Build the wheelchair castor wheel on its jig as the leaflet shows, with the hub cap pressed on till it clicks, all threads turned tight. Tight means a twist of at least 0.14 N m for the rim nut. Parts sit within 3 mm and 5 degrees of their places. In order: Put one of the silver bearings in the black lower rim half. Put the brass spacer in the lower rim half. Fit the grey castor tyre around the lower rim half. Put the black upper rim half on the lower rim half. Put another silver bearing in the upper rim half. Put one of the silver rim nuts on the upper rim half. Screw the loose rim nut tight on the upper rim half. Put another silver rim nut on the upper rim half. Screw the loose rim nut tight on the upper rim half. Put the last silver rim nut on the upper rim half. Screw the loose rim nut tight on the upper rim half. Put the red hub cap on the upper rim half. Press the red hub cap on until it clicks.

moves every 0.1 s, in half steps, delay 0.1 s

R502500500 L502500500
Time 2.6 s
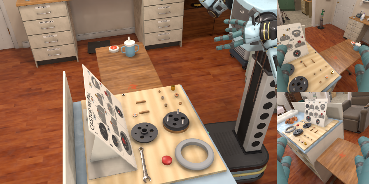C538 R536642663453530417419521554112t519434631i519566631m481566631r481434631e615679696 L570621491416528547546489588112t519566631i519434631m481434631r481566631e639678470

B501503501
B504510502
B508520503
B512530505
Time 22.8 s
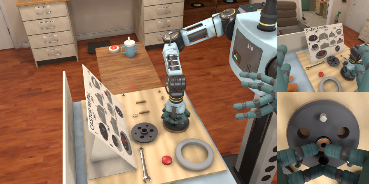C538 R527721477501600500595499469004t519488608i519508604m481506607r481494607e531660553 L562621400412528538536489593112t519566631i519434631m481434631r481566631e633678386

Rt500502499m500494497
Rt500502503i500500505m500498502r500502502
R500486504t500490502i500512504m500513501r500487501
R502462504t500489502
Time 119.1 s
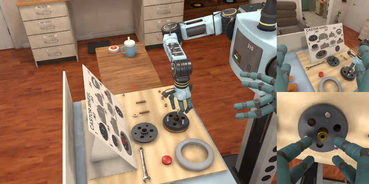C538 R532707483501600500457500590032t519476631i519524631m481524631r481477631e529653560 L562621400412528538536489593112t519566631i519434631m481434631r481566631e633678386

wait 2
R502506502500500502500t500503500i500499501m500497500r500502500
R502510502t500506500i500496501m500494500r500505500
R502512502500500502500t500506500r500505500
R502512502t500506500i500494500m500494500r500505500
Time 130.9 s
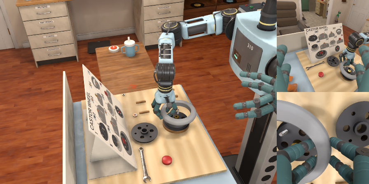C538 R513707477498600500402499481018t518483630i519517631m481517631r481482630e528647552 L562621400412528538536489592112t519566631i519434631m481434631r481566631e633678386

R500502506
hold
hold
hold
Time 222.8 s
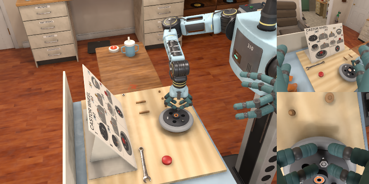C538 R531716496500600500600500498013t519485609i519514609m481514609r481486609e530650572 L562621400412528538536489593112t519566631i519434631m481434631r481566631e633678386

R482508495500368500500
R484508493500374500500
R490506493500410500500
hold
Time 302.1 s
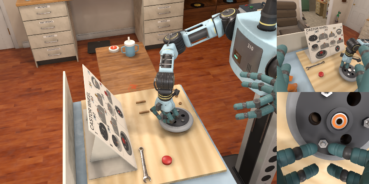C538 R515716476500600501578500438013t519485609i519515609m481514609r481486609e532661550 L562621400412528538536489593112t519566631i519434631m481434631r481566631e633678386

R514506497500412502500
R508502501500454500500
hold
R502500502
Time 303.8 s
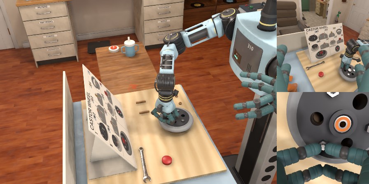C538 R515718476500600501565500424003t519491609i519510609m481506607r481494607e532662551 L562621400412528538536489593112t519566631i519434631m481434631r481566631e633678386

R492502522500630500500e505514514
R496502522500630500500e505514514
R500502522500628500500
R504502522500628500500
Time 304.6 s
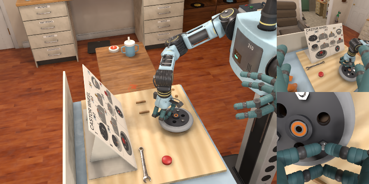C538 R515718483501600500433501426003t519491609i519510609m481506607r481494607e534668556 L562621400412528538536489593112t519566631i519434631m481434631r481566631e633678386

R519502511500628500500
R520502507500628500500e516528503
R520500505500622500500
R514500503500586500500
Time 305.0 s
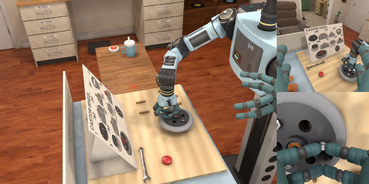C538 R518718484500600499400500494003t519491609i519510609m481506607r481494607e537673558 L562621400412528538536489593112t519566631i519434631m481434631r481566631e633678386

R508500503500546500500
hold
hold
hold
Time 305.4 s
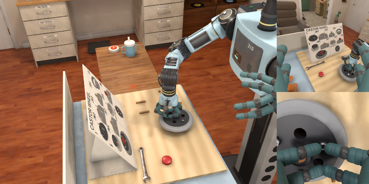C538 R519718484500600499403500523003t519491609i519510609m481506607r481494607e539676557 L562621400412528538536489593112t519566631i519434631m481434631r481566631e633678386

hold
Rt500502499i500497498m500498499r500502499
R498496504500492500500t500499500i500499500m500499500r500499500
R492492503500456500500t500498500i500502500m500502500r500498500
R486486503500414500500t500496500i500505500m500504500r500496500
R482488499500382500500t500496500m500505500r500496500
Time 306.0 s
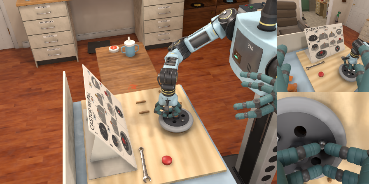C538 R518717484500600499400500501007t519488609i519511609m481508608r481492608e538674558 L562621400412528538536489593112t519566631i519434631m481434631r481566631e633678386

R482492497500370500500m500506501r500495501
R483496491500368500500r500496501
R487498489500368500500m500503501r500497501
R489498485500368500500e483464485
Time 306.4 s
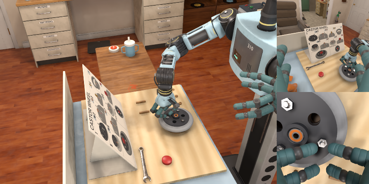C538 R515716483501600500422501438013t519486609i519514609m481513608r481487608e535670557 L562621400412528538536489593112t519566631i519434631m481434631r481566631e633678386

R491498485500366500500
R495498482498366500500
R499500482498366500500
R503500482498368500500
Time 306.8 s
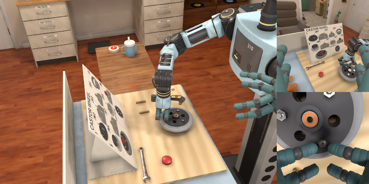C538 R513716480501600501490501400013t519485609i519515609m481514609r481486609e533664554 L562621400412528538536489593112t519566631i519434631m481434631r481566631e633678386

R507498482500368500500
R511500483500368500500
R515504485500366502500
R519508489498366500500
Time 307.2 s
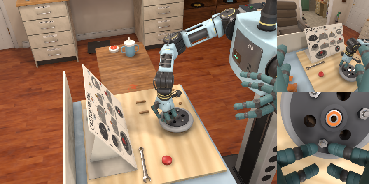C538 R515716476500600501572501430013t519485609i519515609m481514609r481486609e532661550 L562621400412528538536489593112t519566631i519434631m481434631r481566631e633678386

R521510493498374500500e494484494
R514506497500412500500e496486496
R508502501500454500500
hold
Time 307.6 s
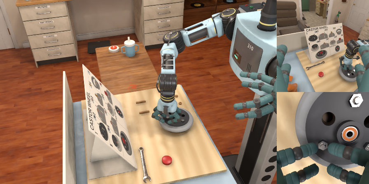C538 R517718475500600501598500479013t519485609i519515609m481514609r481486609e531659550 L562621400412528538536489593112t519566631i519434631m481434631r481566631e633678386

hold
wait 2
R502500502500502500500t500505500i500495500m500495501r500505501
R500502502500506500500
R500502502500508500500t500505500i500495500m500495500r500505500
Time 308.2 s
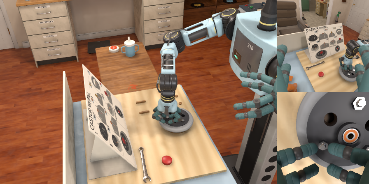C538 R517718475500600501598500482011t519487609i519514609m481513609r481487609e531659550 L562621400412528538536489593112t519566631i519434631m481434631r481566631e633678386

R500500502500510502500t500505500i500495500m500495500r500505500
R500500502500512502500t500500499i500501500m500495500r500505500
R498502504500520500500t500501498i500498498m500498498r500502498
R494502506498552500500t500503497i500495496m500497496r500503496
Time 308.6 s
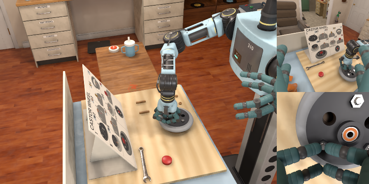C538 R517718475500600501597501477003t519491610i519510610m481507610r481493610e531659550 L562621400412528538536489593112t519566631i519434631m481434631r481566631e633678386

R489500509498588500500t500504497i500494496m500496495r500504495
R487500513500614500500i500493496
R487500517500626500500m500496497r500504497
R489500519500628500500
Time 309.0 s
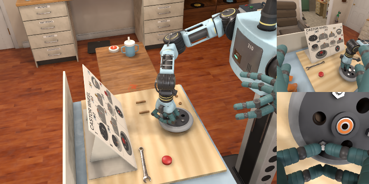C538 R515718476500600501578500438003t519491609i519510609m481506607r481494607e532661550 L562621400412528538536489593112t519566631i519434631m481434631r481566631e633678386

R492500522500628500500e505516514
R496500522500628500500e505514516
R500500524500628500500
R504500522500630500500
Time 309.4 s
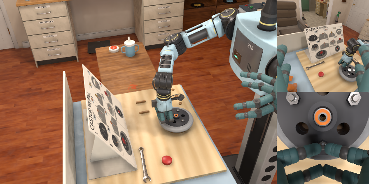C538 R514718479501600500513500401003t519491609i519510609m481506607r481494607e533664553 L562621400412528538536489593112t519566631i519434631m481434631r481566631e633678386

R506500523500630500500
R511500521500628500500
R515500517500628500500
R517500515500628500500
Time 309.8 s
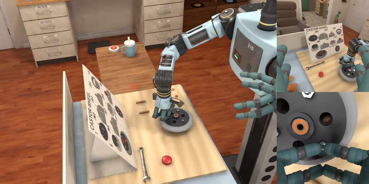C538 R515718483501600499433500426003t519490609i519510609m481506607r481494607e535669557 L562621400412528538536489592112t519566631i519434631m481434631r481566631e633678386

R519500511500630500500e514526505
R522500508502630500500
R520500505500622498500
R514500503500586498500
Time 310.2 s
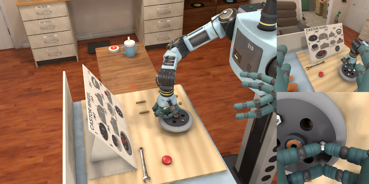C538 R517718484500600499401500485003t519490609i519510609m481506607r481494607e537673558 L562621400412528538536489593112t519566631i519434631m481434631r481566631e633678386

R508500503
hold
R502500502500504500500
hold
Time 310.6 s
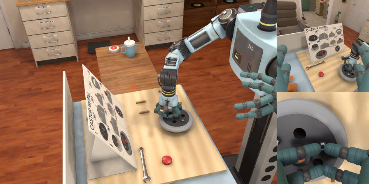C538 R519718484501600499402501522003t519490609i519509609m481506607r481494607e539676557 L562621400412528538536489593112t519566631i519434631m481434631r481566631e633678386

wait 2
R500498504t500503499i500497498m500498499r500502499
R500496504500492500500t500499500i500499500m500499500r500499500
R494492504500456500500t500498500i500502500m500502500r500498500
R488488503500414500500t500495500i500505500m500504500r500496500
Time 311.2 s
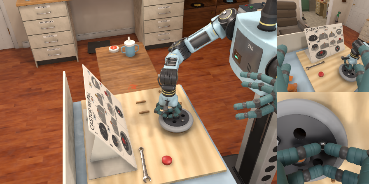C538 R519718484501600500402501519003t519490609i519509609m481506608r481493608e539675557 L562621400412528538536489593112t519566631i519434631m481434631r481566631e633678386

R482490499500386500500t500496500m500506500r500495500
R482494497500374500500m500506501r500495501
R482496493498370500500r500496501
R485498489498368500500m500503501e483466491
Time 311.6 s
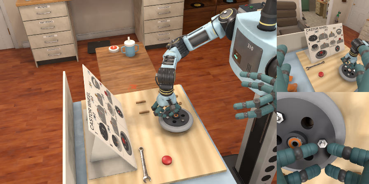C538 R516717484501600500407501464012t519486609i519514609m481511608r481488608e536671557 L562621400412528538536489593112t519566631i519434631m481434631r481566631e633678386

R487498487498370500500e483466487
R491498485500370500500e485468483
R495498482500370500500
R499498482500368500500
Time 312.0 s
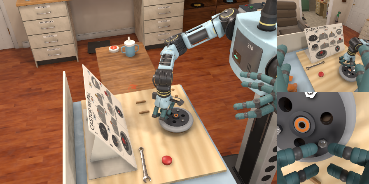C538 R514716481501600501469501405013t519485609i519514609m481514609r481486609e533665554 L562621400412528538536489593112t519566631i519434631m481434631r481566631e633678386

R503498482498368500500
R507500482498368500500
R511502483498370500500
R515504485500370502500
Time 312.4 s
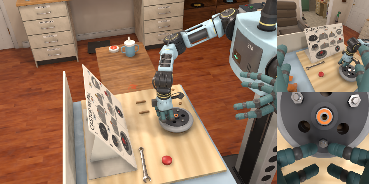C538 R514716478501600501536500407013t519485609i519514609m481514609r481486609e532662552 L562621400412528538536489593112t519566631i519434631m481434631r481566631e633678386

R517506489500370502500e495482490
R519508491500376500500e496484496
R514506497500412500500
hold
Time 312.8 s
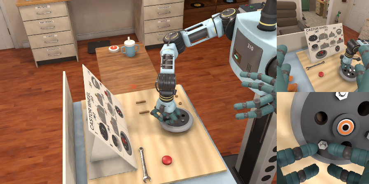C538 R517718475500600501594501466013t519485609i519514609m481514609r481486609e531659550 L562621400412528538536489593112t519566631i519434631m481434631r481566631e633678386

hold
hold
hold
Rt500505500i500495500m500495500r500504500
hold
